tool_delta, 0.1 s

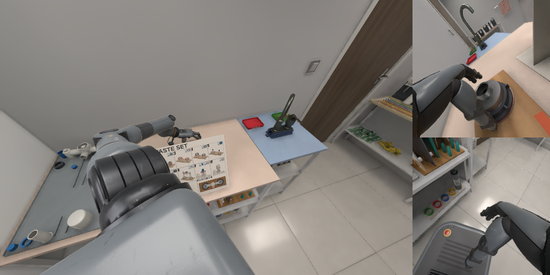R 152 983 -51, -52 85 8, 78 43 46, 96, tips 17 -13 122, 29 106 123, 6 107 125, -18 107 121. L -95 692 623, 24 96 10, -89 26 -36, 96, tips 17 13 121, 29 -106 123, 6 -107 125, -13 -40 67. Base. Head 54 46. Camera 1569, 0 72 70, 100 0 0

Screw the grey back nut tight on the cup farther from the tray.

R500500500t500500500i500500500m500500500r500500500 L512503508485500500500t500499501i500500500m500500501r500500500 B500500500 E499500
